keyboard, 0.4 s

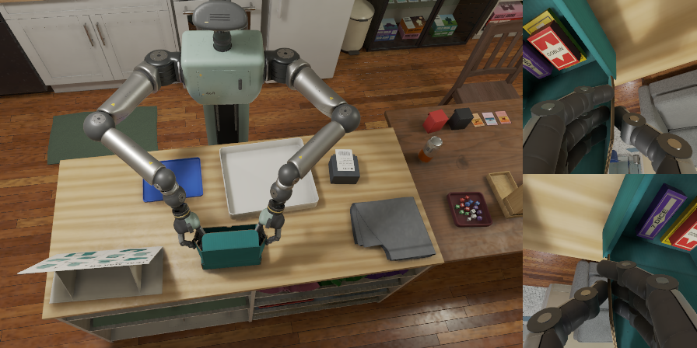R -182 1420 502, 25 87 -42, 86 0 51, 0, tips 0 -8 144, 23 -2 144, 0 8 146, -23 8 147. L 76 1419 521, -19 87 -44, 91 -1 -41, 0, tips 0 9 145, 23 -5 145, 0 -7 147, -23 -7 147. Base. Camera 1584, 4 87 49, 100 -4 0

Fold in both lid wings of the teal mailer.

R> d12 f1 w4 k1 e16 l1 L> a13 r1 w3 k2 q16
